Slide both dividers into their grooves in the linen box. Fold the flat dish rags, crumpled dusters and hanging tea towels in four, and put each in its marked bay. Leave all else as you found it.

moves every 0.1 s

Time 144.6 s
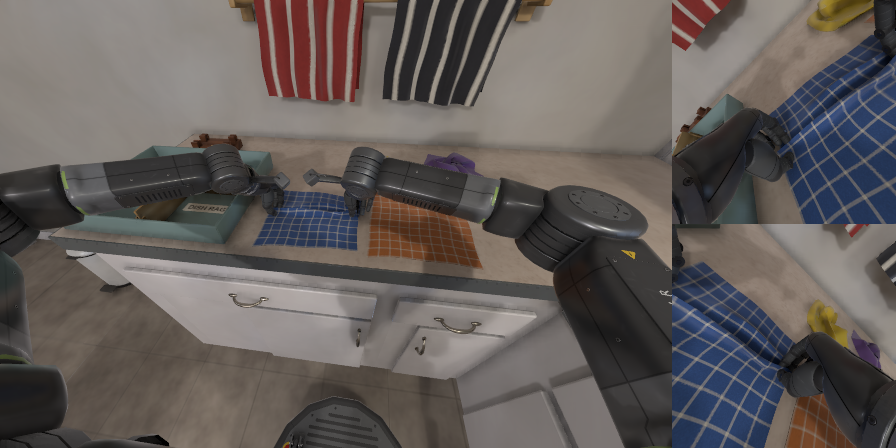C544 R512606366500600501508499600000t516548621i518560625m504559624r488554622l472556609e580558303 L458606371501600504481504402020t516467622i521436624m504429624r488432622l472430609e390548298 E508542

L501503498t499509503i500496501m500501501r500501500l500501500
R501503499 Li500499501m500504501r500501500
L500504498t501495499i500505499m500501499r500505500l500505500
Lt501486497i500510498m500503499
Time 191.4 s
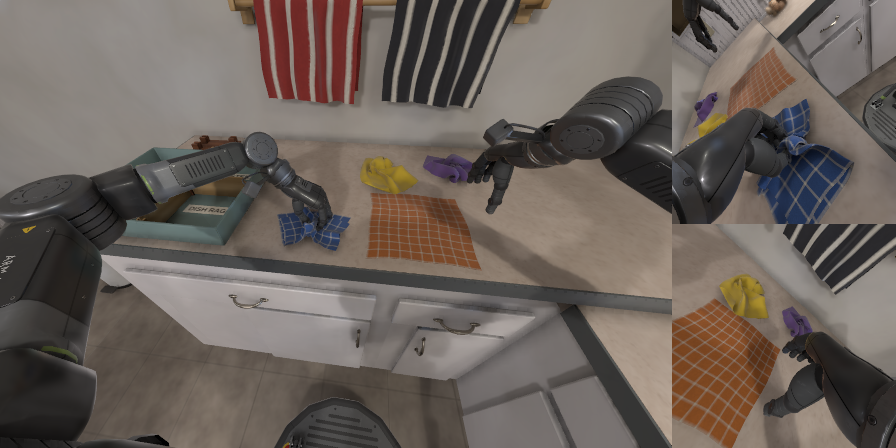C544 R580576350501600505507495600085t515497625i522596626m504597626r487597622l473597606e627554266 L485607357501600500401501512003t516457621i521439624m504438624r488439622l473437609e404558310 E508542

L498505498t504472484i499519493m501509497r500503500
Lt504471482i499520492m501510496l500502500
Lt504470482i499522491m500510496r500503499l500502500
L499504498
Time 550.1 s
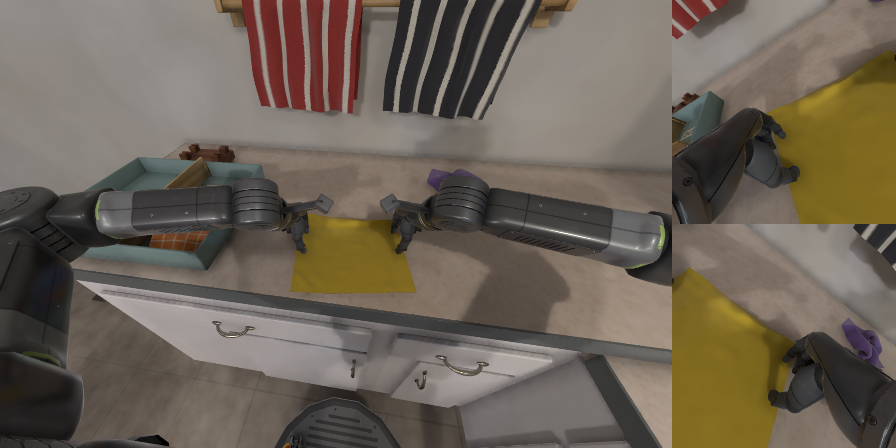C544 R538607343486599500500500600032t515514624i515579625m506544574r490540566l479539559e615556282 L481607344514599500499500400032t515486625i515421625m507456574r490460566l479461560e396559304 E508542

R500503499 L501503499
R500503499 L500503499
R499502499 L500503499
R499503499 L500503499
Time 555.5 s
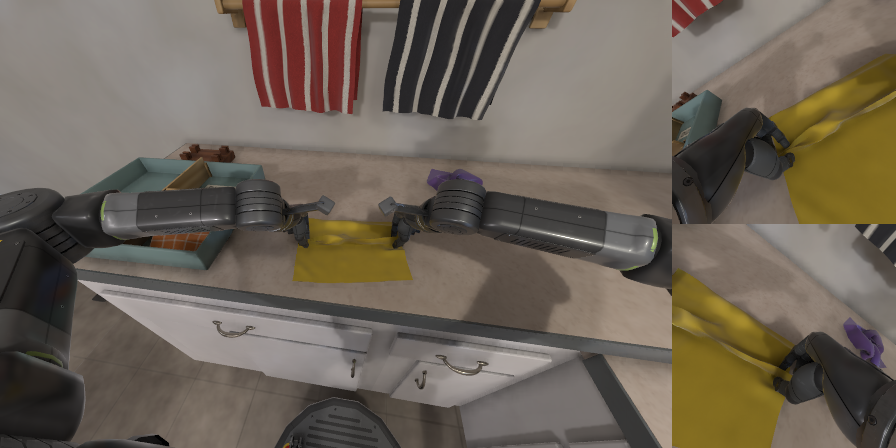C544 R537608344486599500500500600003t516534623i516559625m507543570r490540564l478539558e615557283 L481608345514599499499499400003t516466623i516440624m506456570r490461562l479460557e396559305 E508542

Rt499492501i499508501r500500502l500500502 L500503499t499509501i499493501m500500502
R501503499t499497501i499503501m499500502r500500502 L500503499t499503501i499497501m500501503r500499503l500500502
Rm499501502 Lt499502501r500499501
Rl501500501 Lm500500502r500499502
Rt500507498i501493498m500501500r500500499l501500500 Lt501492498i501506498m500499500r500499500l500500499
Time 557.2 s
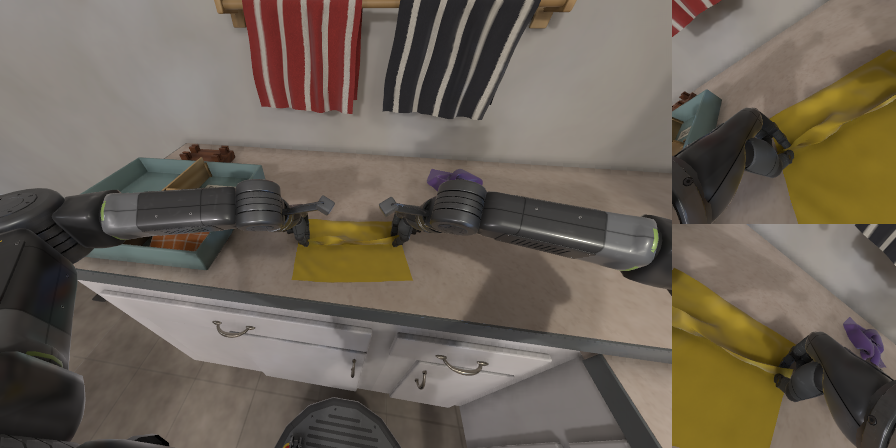C544 R538608344486599500500500600000t517540622i518554624m506544564r490541557l478541552e615557283 L481608345514599499499499400000t517461623i518446624m507456564r490459557l479459552e396559305 E508542

Ri501485493m500501499 Lm500499499l500499499
Rr500501499 L500502499i501516493r500498499
Rr499501499
hold
Rr500501499
hold
Lr499499500
R501502500 L500501500
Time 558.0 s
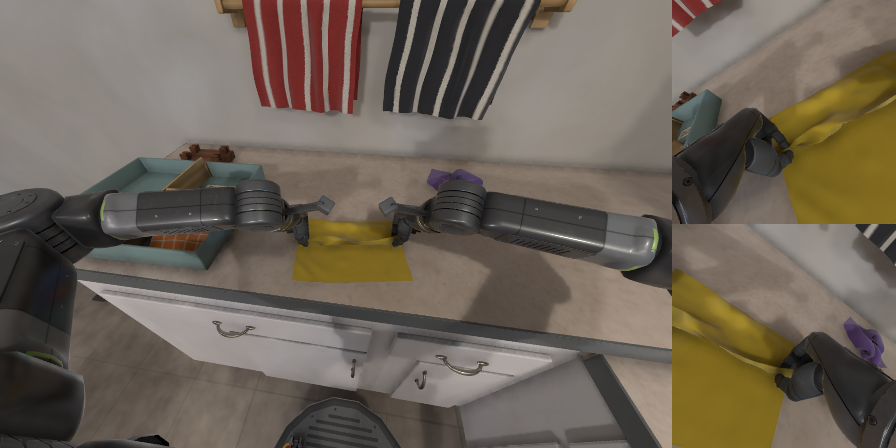C544 R538608344486599500500500600000t516540623i517554624m506545563r490543556l478542551e615557282 L481608344514599499499499400000t516461623i516446624m507455563r490457556l478458551e396559305 E508542

R501497500 L500496500
R501490499 L500489500
R501480499 L501480500
R500472498 L501472499501500500500
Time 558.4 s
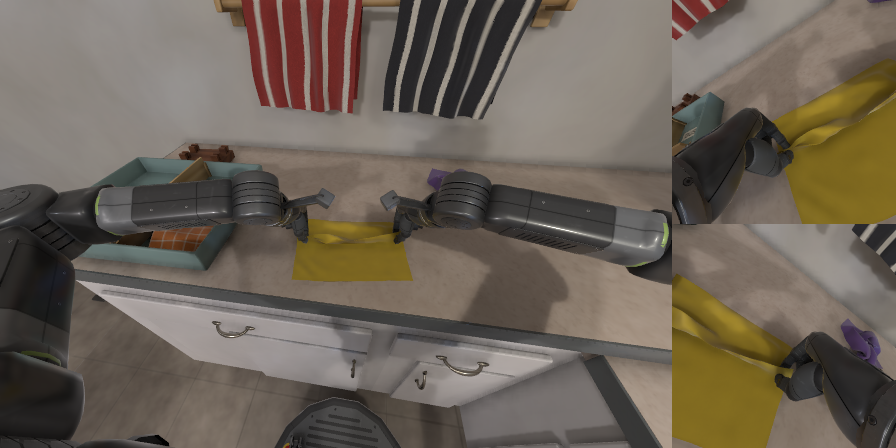C544 R538604343486599499500501600000t516540623i517554624m506545563r490543556l478542551e615556282 L481603344514599498499499400000t516461623i516446624m507455563r490457556l478458551e396558305 E508542

R500468498500501500500 L500467499
R500466498500502500500 L500466499501501500500
R499465497500504500500e495480502 L499465501500503500500
R497463494500505500500e495478502 L498463503500505500500
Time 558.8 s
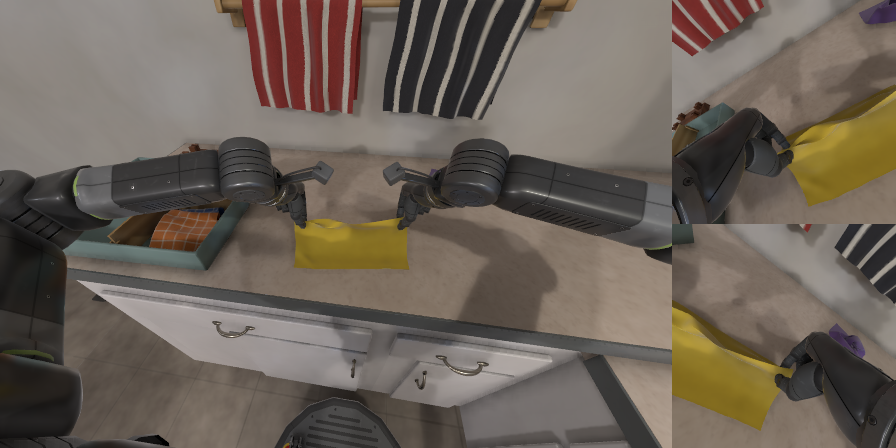C544 R538591343486599500504501600000t516540623i517554624m506545563r490543556l478542551e615550282 L481591345514599499496499400000t516461623i516446624m507455563r490457556l478458551e396553305 E508542

R495462488500508500500e493477502 L496463506500508500500e494483494
R493464483500511499500e490476504 L495465507500511500500
R491471481500513499500 L495471508500513500500t501483493
R491481481500514499500 L497480507500514500500
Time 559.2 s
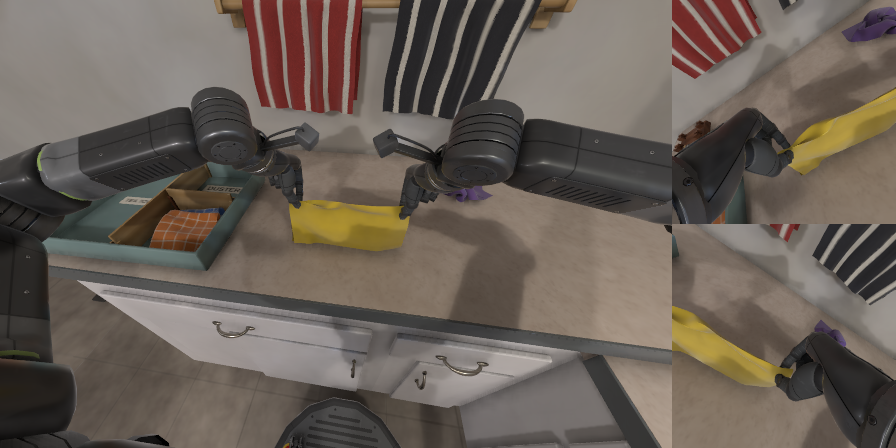C544 R535579337487599502519500598000t516540623i517554624m506545563r490543556l478542551e612541283 L479579348513599497482499402000t516460623i516446624m507455563r490457556l478458551e394547303 E508542

R491489482500514500500 L499489507500514499500
R491493482500514500500 L501493506500514499500
R489496481500514500500 L501497506501514500500
R488498481500514500500t502516494 L501497506501514500500
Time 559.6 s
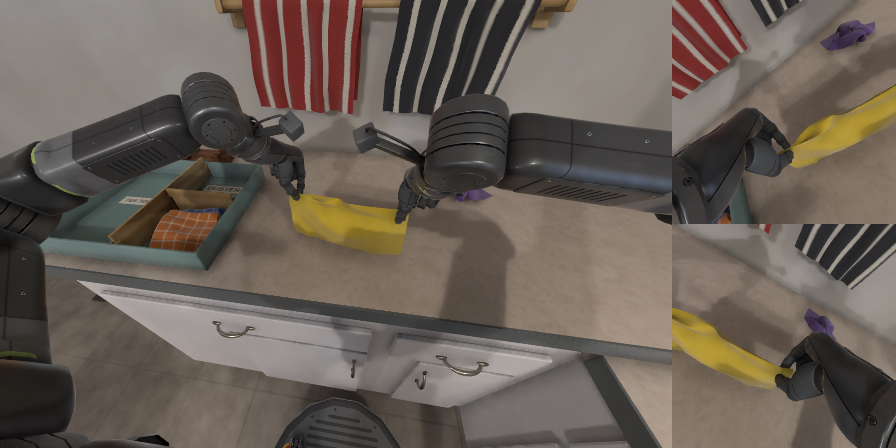C544 R531576330487599505537500593000t515540623i517554624m506545563r490543556l478542551e606536286 L480576350513599495463500407000t516460623i516445624m507455563r490457556l478458551e393548302 E508542

R487498480500514500500 L501498506501515500500
R486498480499515500500i503484493e475480509 L502498506500515499500
R485498480499516500500e472472506 L502498506500516499500
R484498480500516499500e469468504 L502498505500516500500
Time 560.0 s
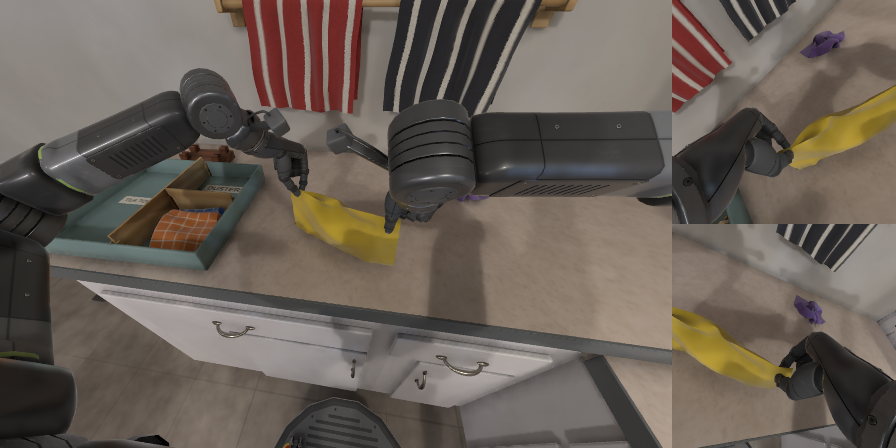C544 R525576323488599507555501583000t516540623i518554624m506545563r490543556l478542551e597529290 L480576353512599492445500416000t516460623i516445624m507455563r490457556l478458551e393550302 E508542

R483498479500516499500e467469503 L502498505500517500500
R483498479500517500500e464469501 L503498506500517500500
R483498480500517500500e464471499 L503499506500516500500
R484499481500516500500e465473497 L504499505501516500500
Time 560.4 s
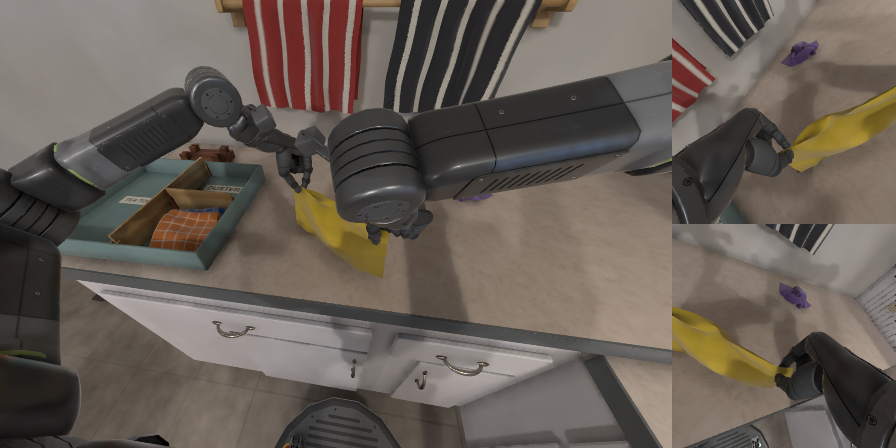C544 R520576317490599510570500571000t516540623i518554624m506545563r490543556l478542551e584517291 L481576355510599490430500429000t516460623i516445624m507455563r490457556l478458551e396551304 E508542

R487499483499513500500e470478496 L503499504501513500500
R490499487499510500500e478483496 L502498502500510499500
R495499492500506500500 L502499500500506500500
hold
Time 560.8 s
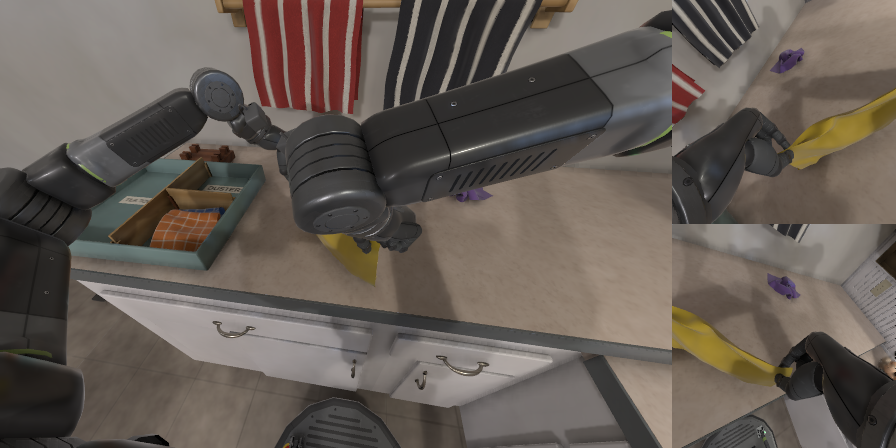C544 R515576312492599511580500560000t516540623i518554624m506545563r490543556l478542551e575510289 L481576357509599489420500440000t516460623i516445624m507455563r490457556l478458551e398553305 E508542

hold
hold
hold
hold
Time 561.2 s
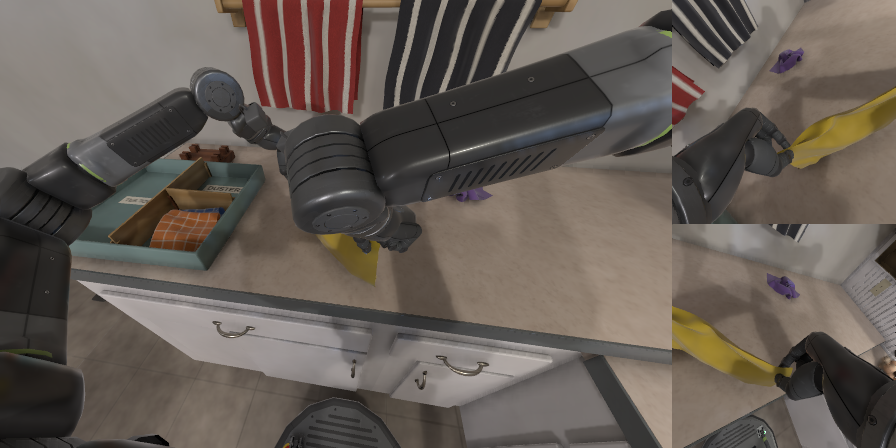C544 R515576312492599511580500560000t516540623i518554624m506545563r490543556l478542551e574510289 L481576357509599489420500440000t516460623i516445624m507455563r490457556l478458551e398552305 E508542

hold
hold
hold
hold
hold
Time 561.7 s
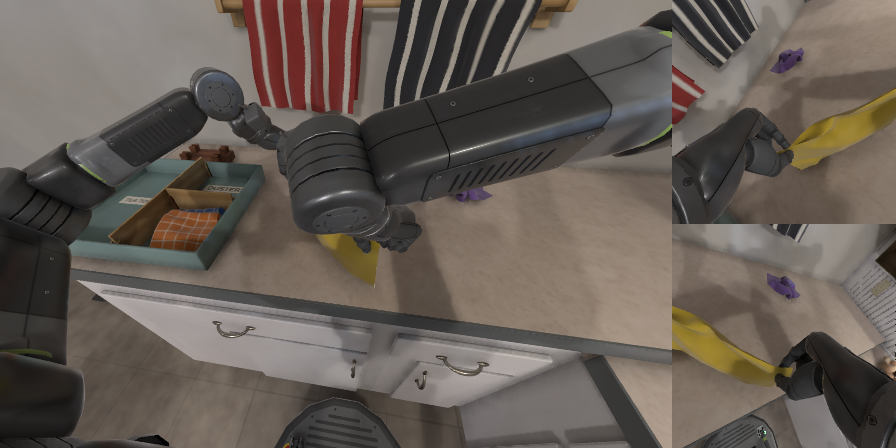C544 R515576312492599511580500560000t516540623i518554624m506545563r490543556l478542551e574510289 L481576357509599489420500440000t516460623i516445624m507455563r490457556l478458551e398552305 E508542

hold
hold
hold
hold
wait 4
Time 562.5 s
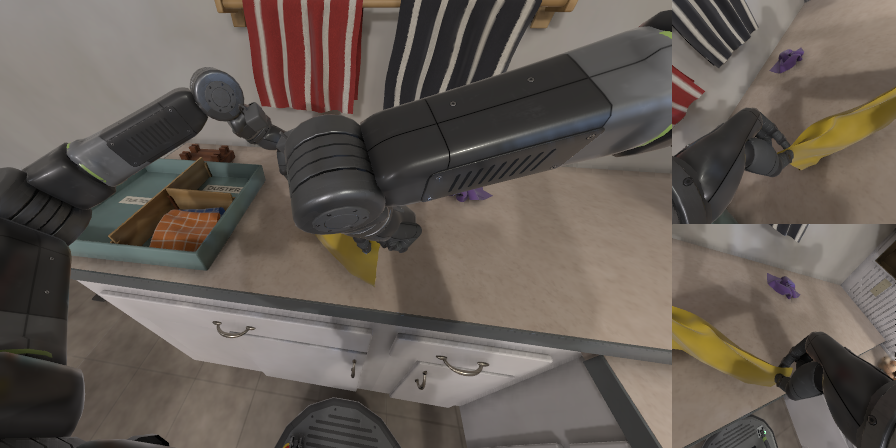C544 R515576312492599511580500560000t516540623i518554624m506545563r490543556l478542551e574510289 L481576357509599489420500440000t516460623i516445624m507455563r490457556l478458551e398552305 E508542

hold
hold
hold
hold
hold
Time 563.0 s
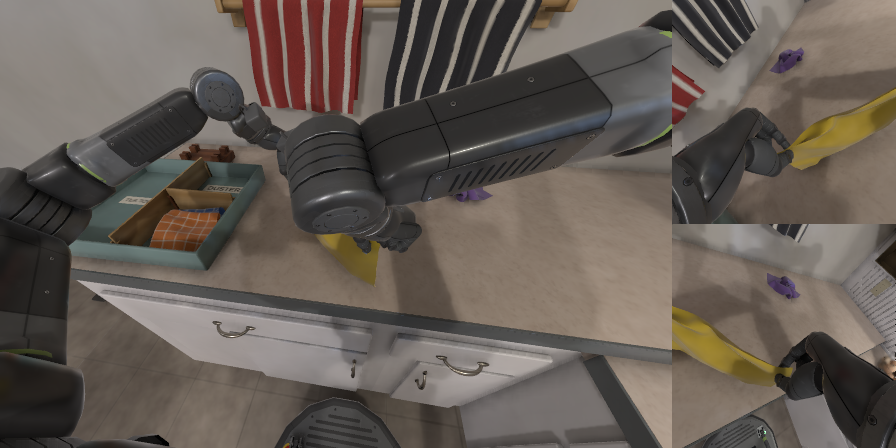C544 R515576312492599511580500560000t516540623i518554624m506545563r490543556l478542551e574510289 L481576357509599489420500440000t516460623i516445624m507455563r490457556l478458551e398552305 E508542

hold
hold
hold
hold
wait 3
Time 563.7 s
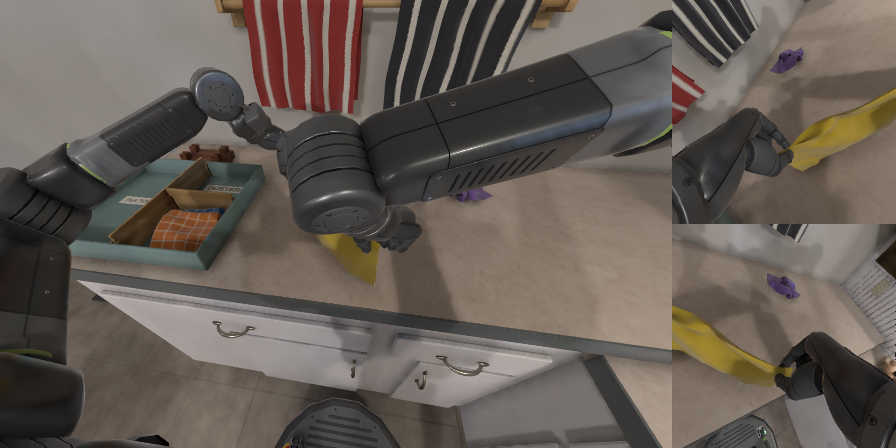C544 R515576312492599511580500560000t516540623i518554624m506545563r490543556l478542551e574510289 L481576357509599489420500440000t516460623i516445624m507455563r490457556l478458551e398552305 E508542

hold
hold
hold
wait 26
R502505499e500499499 L502504500
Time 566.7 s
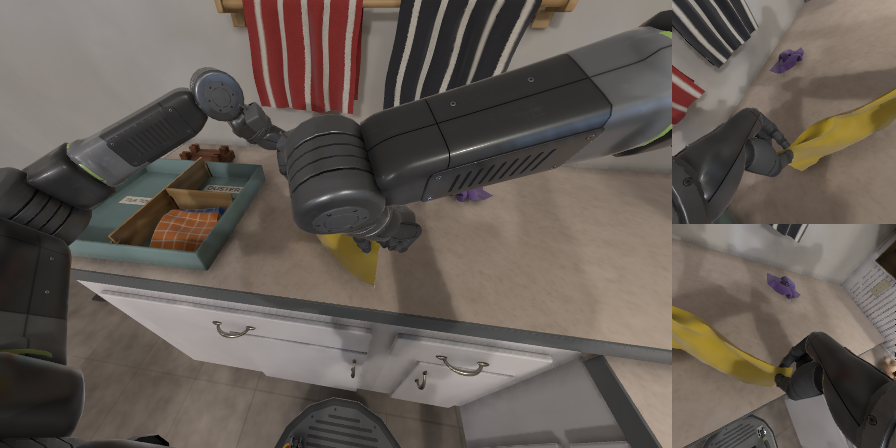C544 R515576312492599511580500560000t516541623i518554624m506545563r490543556l478542551e574510289 L481576357509599489420500440000t516460623i516445624m507455563r490457556l478458551e398552305 E508542

R503511499500500501500e500498498 L504510501
R507516501e502497497 L507516503
R511517504e506500499 L511517506
R517516509500500501500e513506501 L517517510500500501500
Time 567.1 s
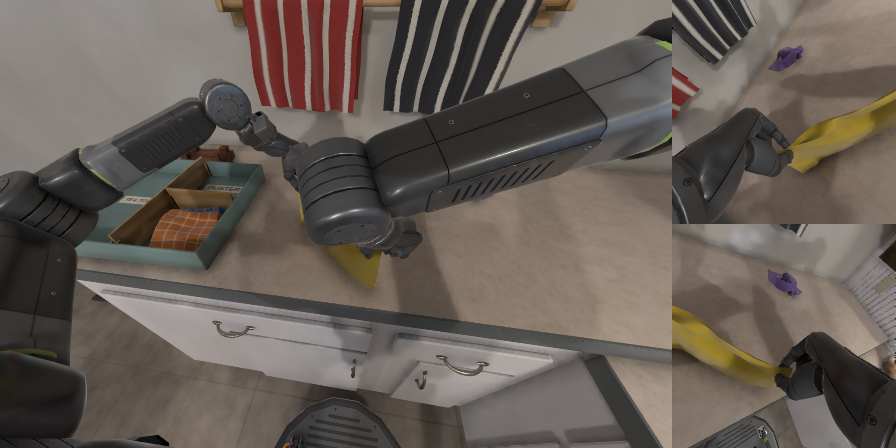C544 R517581313492599511580500560000t516541623i518554624m506545563r490543556l478542551e575509288 L483581358509599489420500440000t516460623i516445624m507455563r490457556l478458551e399554307 E508542

R522515514e520510501 L522515514499500502500
R525513517498500503500 L525512516498500503500
R526512517497500504500 L525511517497500504500
R525510517496500506500 L525511516496500505500
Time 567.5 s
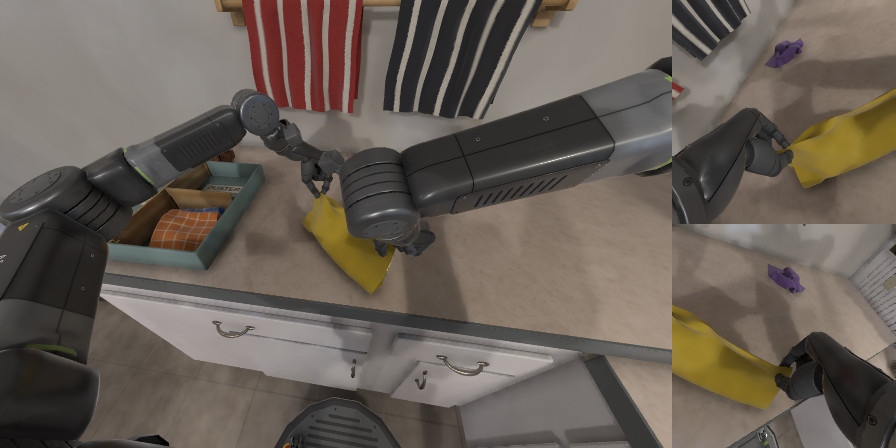C544 R525587319488599508580505560000t516540623i518554624m506545563r490543556l478542551e585514288 L492587364505599486420495440000t516460623i516445624m507455563r490457556l478458551e409555312 E508542

R524511516496500506500 L524511516496500506500
R524512516495500507500e533523496 L524512516496500507500e540494515
R524514516495500507500e533526496 L524513516495500508500
R524516516494500508500e531525494 L523515516495500508500
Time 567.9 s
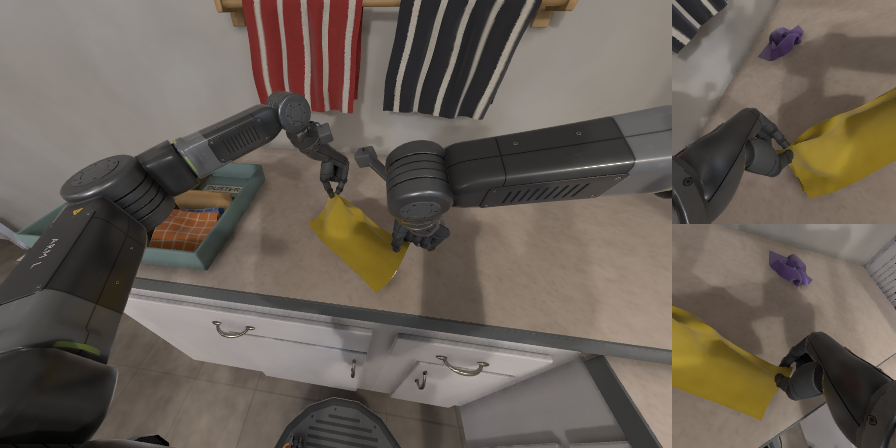C544 R534592325479598501579516559000t516540623i518554624m506545563r490543556l478542551e597523287 L500592371496598479421484441000t516460623i516445624m507455563r490457556l478458551e424554319 E508542

R523517515494500508500 L523517515494500508500
R521518515494500509500 L521518515494500509500
R520519514494500509500 L521519514494500509500
R519519513494500508500 L519518513495500508500
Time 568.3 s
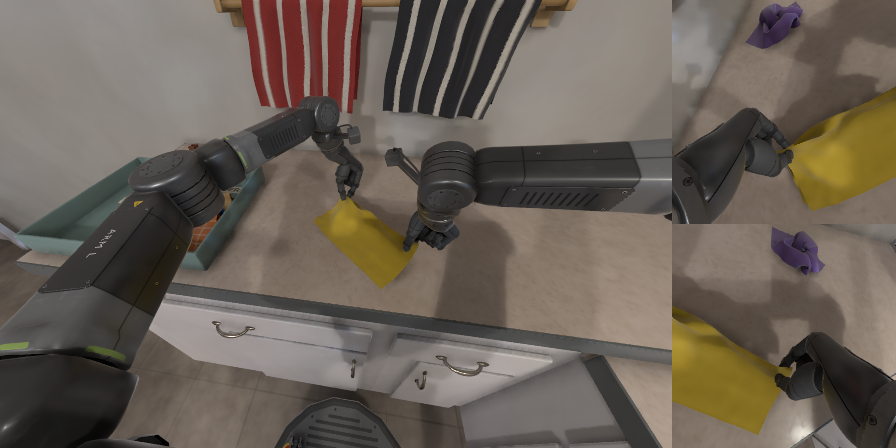C544 R542599331468595493576530557000t516540623i518554624m506545563r490543556l478542551e607531284 L508599377485594470423470443000t516460623i516445624m507455563r490457556l478458551e444554322 E508542

R518517512495500507500 L517517512496500507500
R514513510497500505500 L514513511497500506500
R510509507498500504500 L510510507498500504500
R505505503
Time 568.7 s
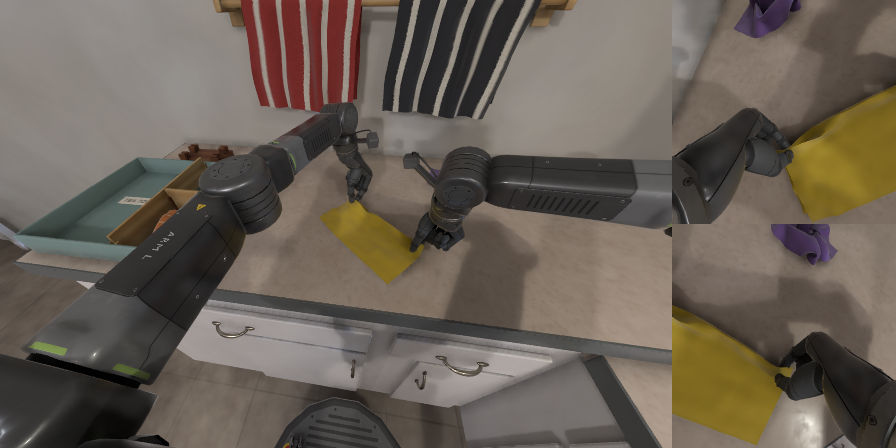C544 R547605335461591488573539556000t516540623i518554624m506545563r490543556l478542551e611537282 L514605381478591465426461445000t516460623i517445624m507455563r490457556l478458551e468555318 E508542

hold
L497499499
hold
hold
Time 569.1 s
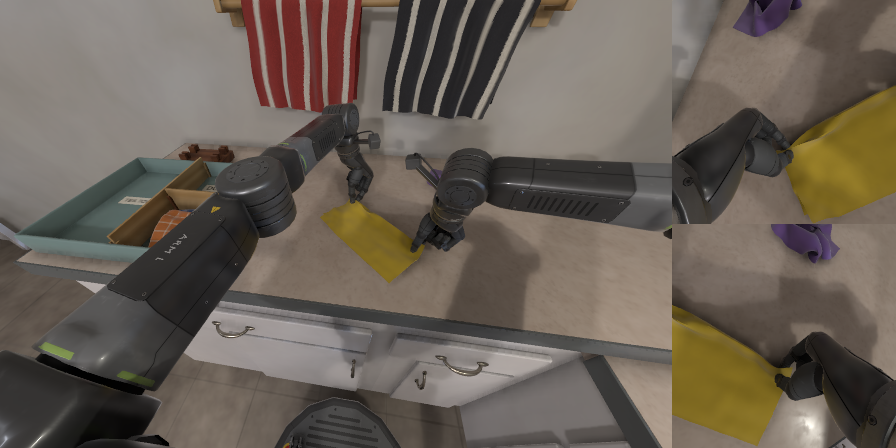C544 R548606336460591487573540555000t516540623i518554624m506545563r490543556l478542551e612538282 L514605382477591465426461445000t516460623i517445624m507455563r490457556l478458551e472555317 E508542

hold
hold
hold
hold
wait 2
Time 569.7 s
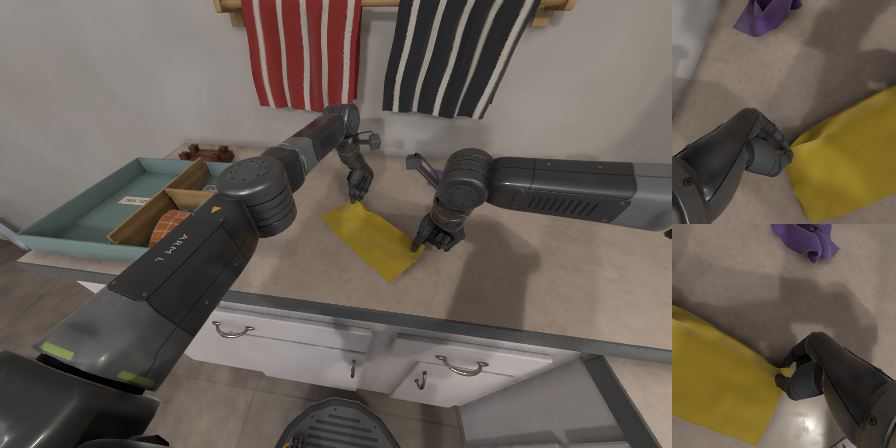C544 R548606336460591487573540555000t515540623i518554624m506545563r490543556l478542551e611538281 L514605382477591465426461445000t516460623i516445624m507455563r490457556l478458551e472555317 E508542

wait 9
Rt501514495i501486494 Lt501485494i502515494
Rt501511496i500489496 Lt501488496i502512496
R499498499500501500500t501509497i500491497 Lt501490496i502511496
Rt501505498i500494498m500500502r500499502l500499501 Lt500494498i501506498m500500502r500501502l500501501
Rt501497500i500502500m500499507r500499503l501498506 Lt500502500i500498500m500501505r500502506l501502505
R499498499t501491501i499508501m500497508r500499506l501498505 L498498498t499508501i499492501m499501509l500501505
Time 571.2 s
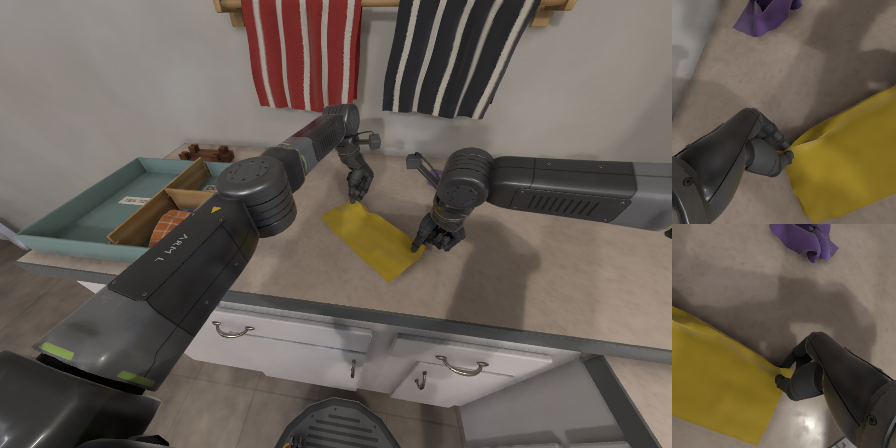C544 R548605336460591488574540555000t515539623i516555624m506544565r490542557l478540553e611538281 L514605382477591465426461445000t516461623i516445624m507456565r490458558l478459552e472555317 E508542

Rt500492501i499507501m500499508r500499505 Lm499501506l501501504
R499497500t500489501i499510501m500500505l500500502 L499497498t500510501i499490501r500500502l500500502
Rt500496501i499504501m500501503r500500502l500500502 Lt500504500i499496500m500500502r500500502l500500502
R500497500t500493500i499507500r500500502 L499497497t500507500i499494500m500500502r500500502l500500502
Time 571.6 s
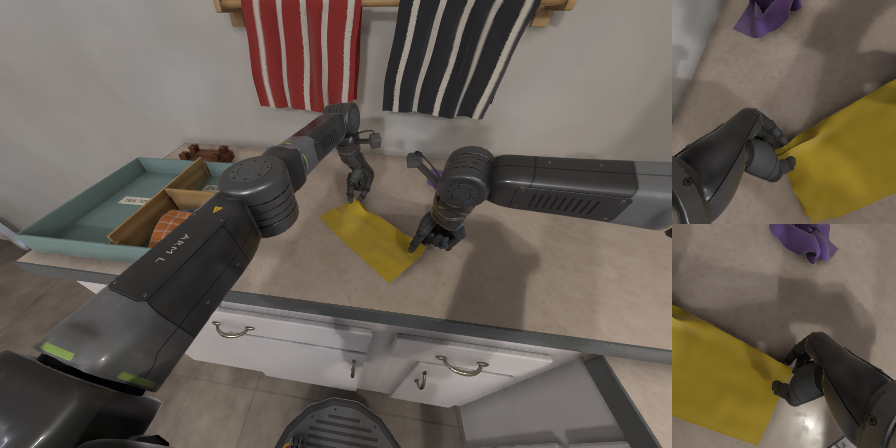C544 R548605336460591488574540555010t515529624i515564626m506543573r490541562l478539557e611537281 L514605382477591466426461445010t515471624i515435625m506457571r490459563l478460557e473554317 E508542

R500496499501500499500t500498500i500502500m500500501l500500502 L498497498t500503500i500498500m500500502r500500502
R500493500501500498500t500496500i500504500r500500502 L498493499501499499500t500504500i500496500m500500502l501500501
R499488500502500497500 L500489499503500497500r500501501l501500501
R500482500504500495500r500500502 L499482499505500495500r500501501
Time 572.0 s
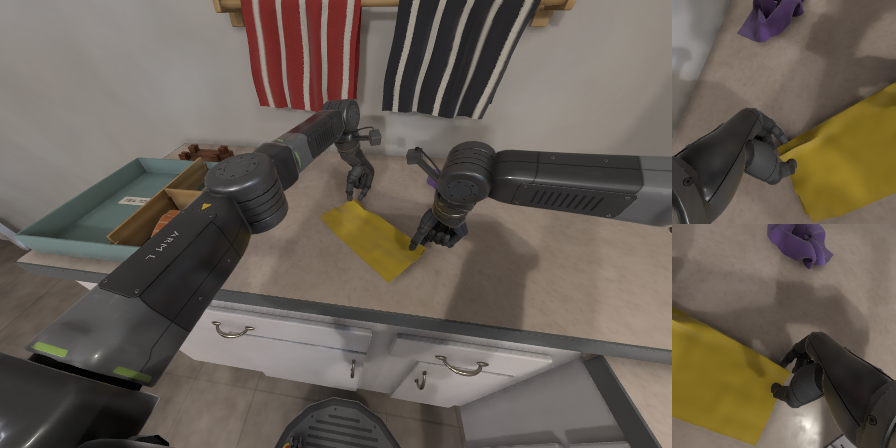C544 R548603336462592489574538555016t515525624i515568626m506543574r490541565l478539559e611536281 L514603382479592467426463444015t515475624i515432625m506457574r490459565l479460559e468554318 E508542

R499477499506500493500r500499501e494484499 L498478498505500493500l500501501
R499478499505500493500e493483499 L499477498505500493500r500500501
R500483499504500494500 L500482498504500494500
R500490500 L500489499
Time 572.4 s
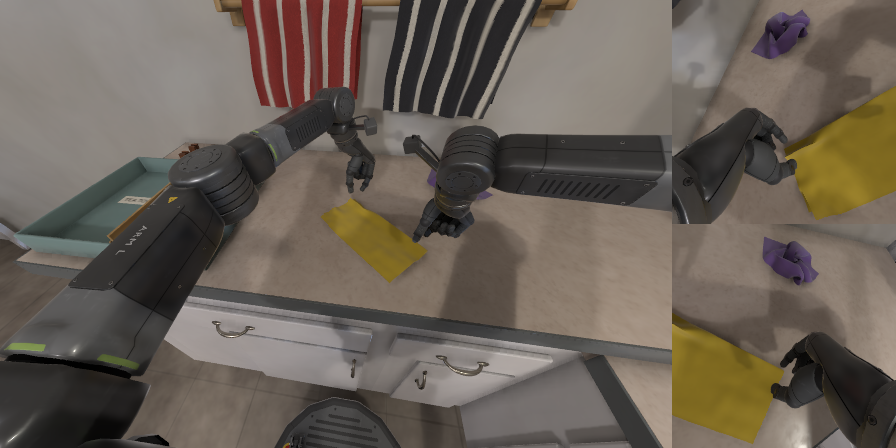C544 R549595336471595496577527557017t515525624i515569626m506543574r490540566l478539559e609530281 L515595382487596474423473442016t515475624i515431625m506457574r490459566l478461560e456552321 E508542

R500495500
hold
hold
hold
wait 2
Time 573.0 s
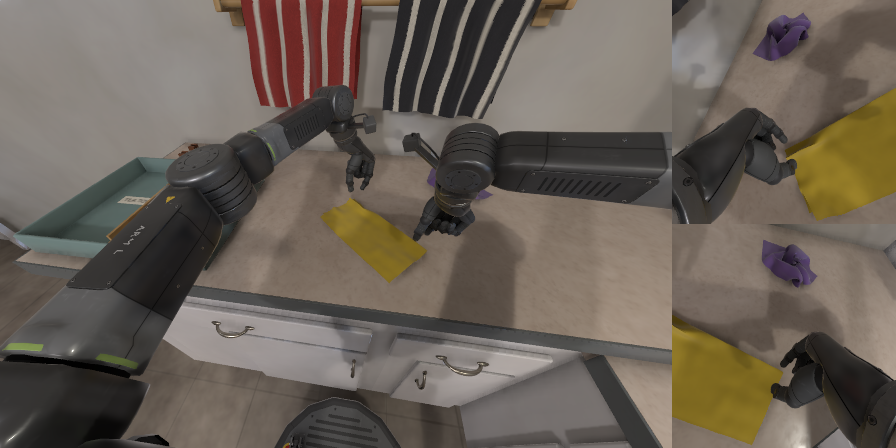C544 R549594337471596496577526558017t515525624i515569626m506543574r490540566l478539559e609530281 L515594382487596473423474442016t515475624i515431625m506457574r490459566l478461560e455552321 E508542

R498499499 L498499498
hold
hold
hold
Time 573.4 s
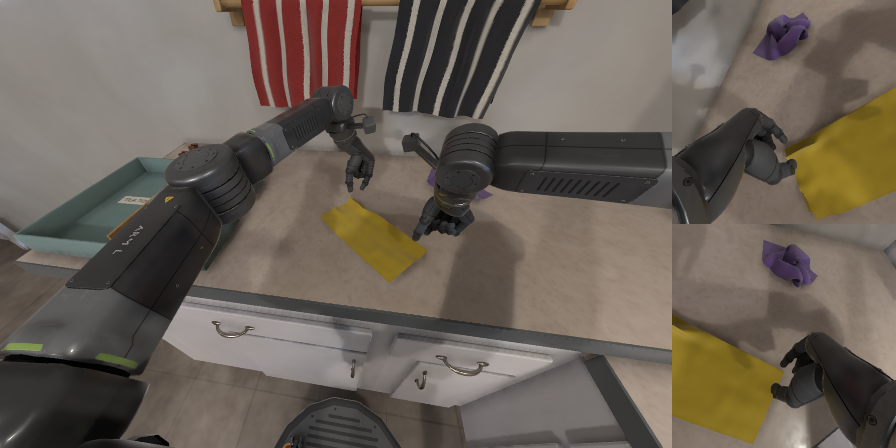C544 R549594337471596496577526557017t515524624i515569626m506543574r490540566l478539559e609530281 L515594382487596473423474442016t515475624i515431625m506457574r490459566l478461560e455552321 E508542

R499498500501498499500t500499500i500502500 L496498496500498499500t500502500i500499500
R499496502502496499500t500498500 L493496493500495498500t500504500i500496500
R499493503503493498500t500496500i500503500 L488493490501492497500e466498501
R499491505504491498500t500498500i500501500 L486491487501490496500e460497499
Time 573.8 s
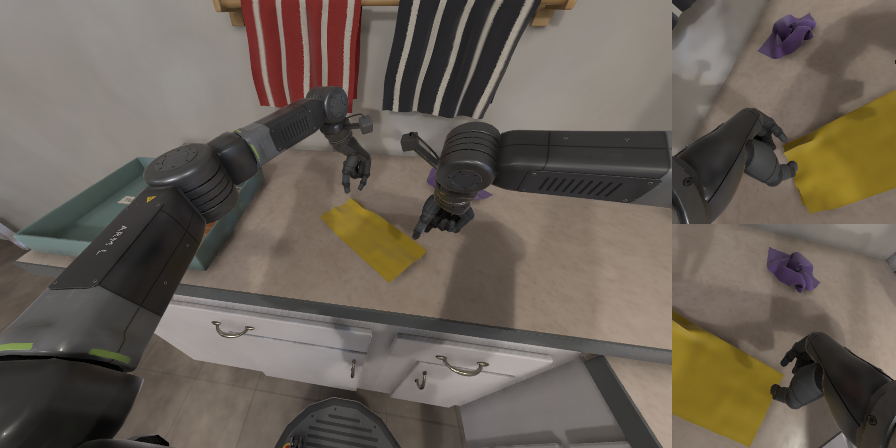C544 R549593338473596496574523563020t515522624i515571626m506543574r490540566l478539559e609529280 L512593379492596474427476436022t515479624i515428625m506457574r490459566l478461560e447552321 E508542

R500491505505489498500t500495500i500504500 L484491485501488495500t500504500i499497500e457497497
R500491506506487499500t500499500i499502500 L485492484501487495500
R500491507506487499500t500494500i499506500 L486491484501487495500t500505500i500495500
R500492507506487499500t500499500i500501500 L487491484501487495500t500503500i500497500
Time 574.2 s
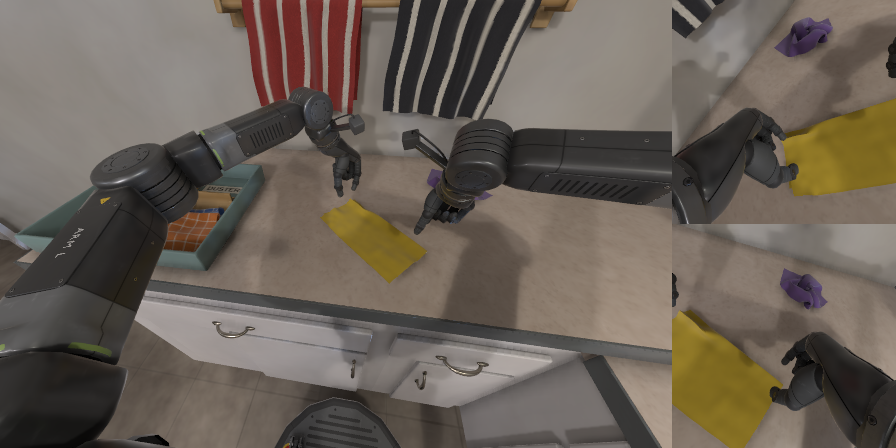C544 R549590341475597499563517576026t515518624i515575626m506543574r490540566l478539559e611530279 L508591374502597475437482424028t515483624i515424625m506457574r490459566l478461560e432551320 E508542

R500493507505487499500t500494500i500506500 L488492484501486495500t500505500i500495500
R500493506505487500500t500499500i500501500 L489493484502486495500t500502500i500498500
R500494507505487500500t500494500i500506500 L490494484502486495500t500506500i500495500
R500495507505487501500t500499500i500501500 L491495484501486496500t500502500i500498500
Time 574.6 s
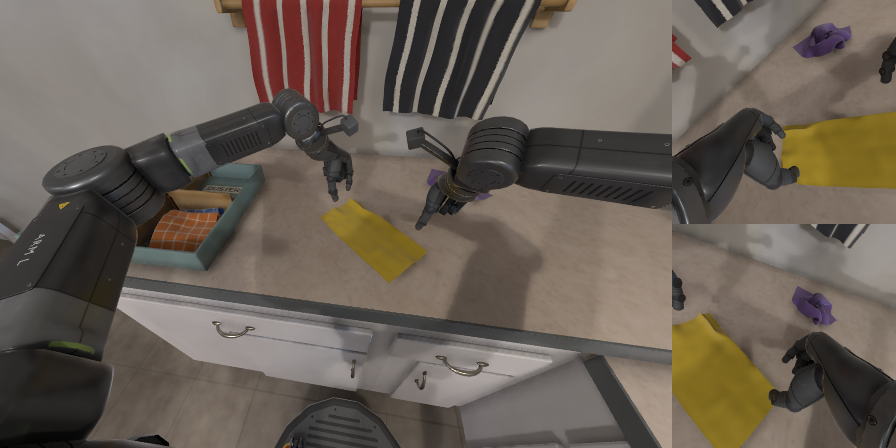C544 R550588344475597501548511587032t515514624i515580626m506543574r490540566l478539559e614531276 L504588368514597479452488413034t515487624i515419625m506457574r490459566l478461560e420550317 E508542

R501496507504486501500t500494500i500506500 L492496484501486496500t500506500i500494500
R501497507503486502500t500498500i500501500 L494497484501486496500t500502500i500498500
R501498508503486502500t500493500i500506500 L495498484502485496500t500505500i500495500
R500498508503486503500e506506496 L496499484502485496500e486495495
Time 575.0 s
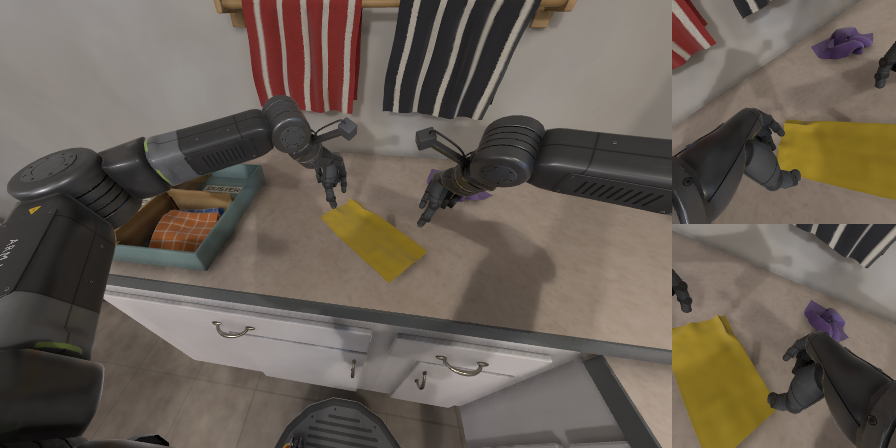C544 R550588347473596500533509594037t514511624i515583626m506543574r490540566l478539559e617534274 L502588363521596483467491406039t515491624i515416625m506457574r490459566l478461560e412550314 E508542

R499499509502486503500 L497499484502485496500
R498499510502486503500 L499499483502485496500
R496500511503485504500 L499500482502484496500
R495500511503485505500 L500500482502484496500
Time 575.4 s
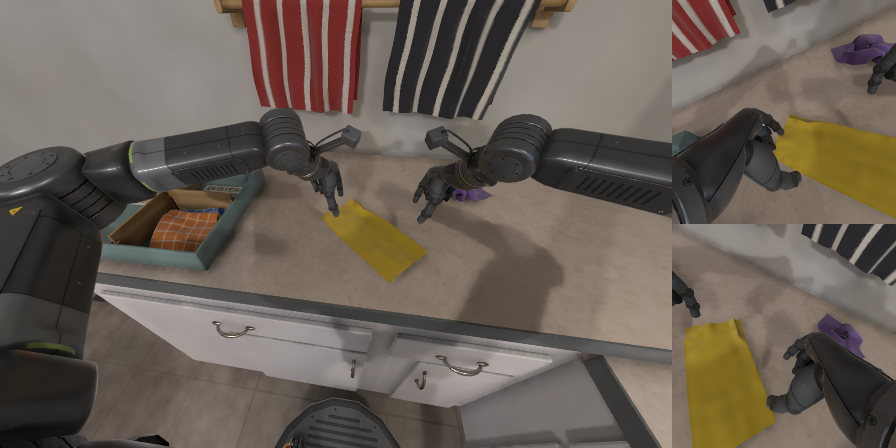C544 R549588352469595497511507599043t514507624i515586626m506543574r490540566l478539559e619537274 L502588357530595493489496401043t514493624i515413625m506457574r490459566l478461560e409549312 E508542

R494501511503484505500 L501501483502484496500
R493501511503484506500 L502501483502484496500
R492501511502484506500 L503502483502484496500
R491502511502484506500 L503502483501484496500
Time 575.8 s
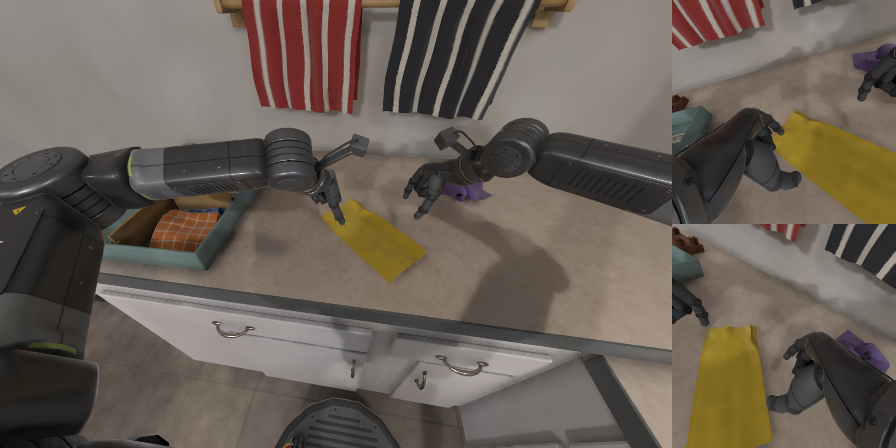C544 R546588356463593492489504599043t514507624i515586626m506543574r490540566l478539559e619542275 L503588351536593503511499401043t514493624i515413625m506457574r490459566l478461560e409549313 E508542

R490502510502484505500 L504502485501484497500e511495505
R489503509502484505500 L504502486501483497500
R489502508502484504500 L505502488502483497500
R490505506501484504500 L506505489501484497500
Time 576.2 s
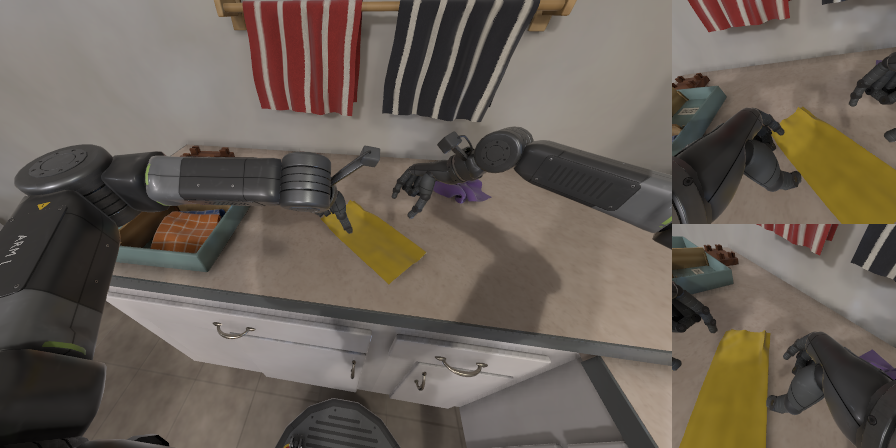C544 R542591360460590486468501595043t514507624i515586626m506543574r490540566l478539559e616549280 L505591347538591513532500405043t514493624i515413625m506457574r490459566l478461560e415549315 E508542

R489506505500484503500 L507506490501484498500
R488509504499484503500 L508509491501484498500
R487512503499485503500 L509513493501485498500
R488514503499486503500 L509515494501486499500
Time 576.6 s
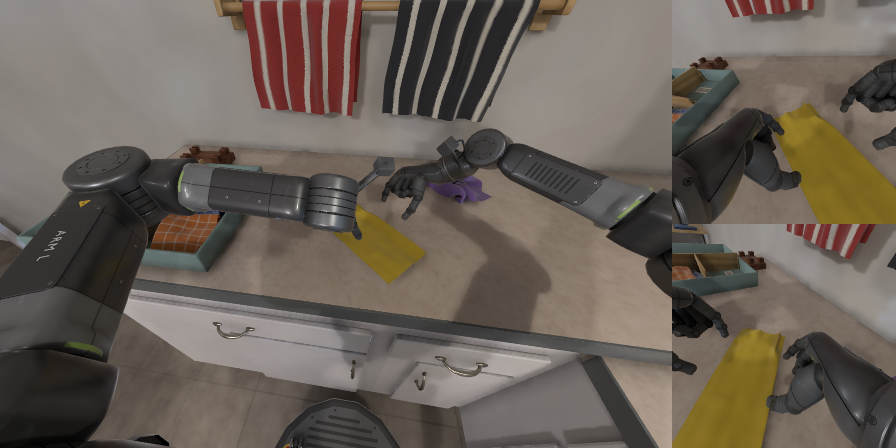C544 R537595361460588476449500586043t514507624i515586626m506543574r490540566l478539559e611555285 L508595344538590522551499414043t514493624i515413625m506457574r490459566l478461560e424551319 E508542

R490513502499488502500 L508513495500488499500e523506507
R492510501499491501500e488508511 L506509496500491499500e519503504
L503505497
R497498499500498500500
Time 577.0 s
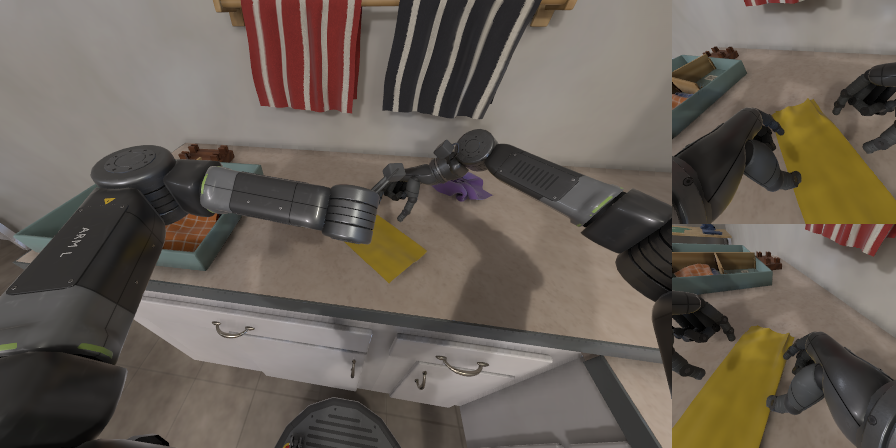C544 R535597361461588471440500580043t514507624i515586626m506543574r490540566l478539559e607558289 L510597343536590526560499420043t514493624i515413625m506457574r490459566l478461560e431552320 E508542

hold
hold
hold
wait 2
R500499500 L500499500
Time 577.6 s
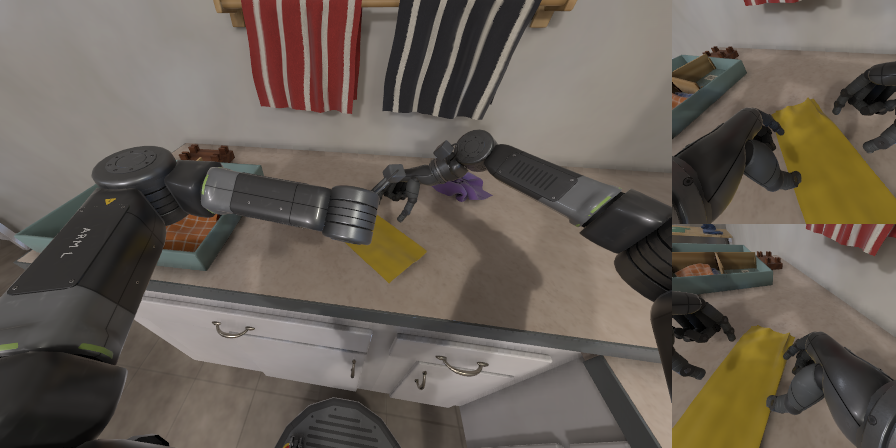C544 R535597361462587471440501580043t514507624i515586626m506543574r490540566l478539559e607558289 L510597343536590526560499420043t514493624i515413625m506457574r490459566l478461560e431552320 E508542

hold
hold
hold
R499501498 L500501500
R498504498 L502504500500499500500
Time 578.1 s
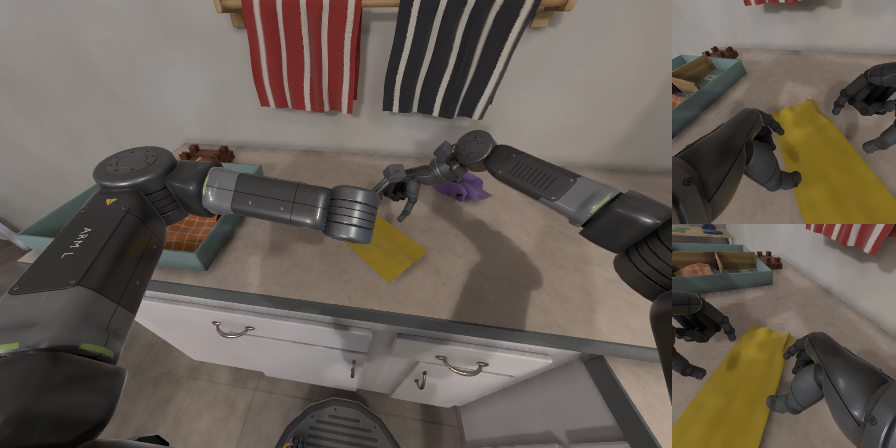C544 R535598362462587471440500580043t514507624i515586626m506543574r490540566l478539559e607558289 L511598343536590526560499420043t514493624i515413625m506457574r490459566l478461560e431552320 E508542

R497508497 L503509501
R496511496 L505512501
R496513495 L505513502
R496513496 L505512502
